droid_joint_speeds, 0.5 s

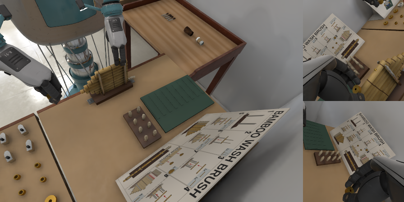R joints 79 59 -75 121 63 -64 34, 476 -194 220, 0 0 -100, 87 49 0, 10, tips 16 33 124, 24 57 126, 6 58 125. L joints 90 27 -104 129 39 -83 97, 394 40 159, 0 -1 -100, -98 22 0, 19, tips 15 -30 124, 24 -63 125, 6 -64 126. Torso joints 340. Base. Camera 802 -163 586, -39 39 -84, 60 80 9

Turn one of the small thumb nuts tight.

[0.00, 0.00, 0.00, 0.00, 0.00, 0.00, 0.00, 1.00, 0.000, 0.000, 0.000, 0.000, 0.000, 0.000, 0.000, 0.000, 0.000, -0.07, -0.36, 0.09, -0.25, 0.29, -0.66, 0.89, 1.00, 0.001, -0.015, -0.003, 0.000, 0.009, -0.002, 0.000, 0.011, -0.004, -0.001, 0.000, 0.000, 0.000]
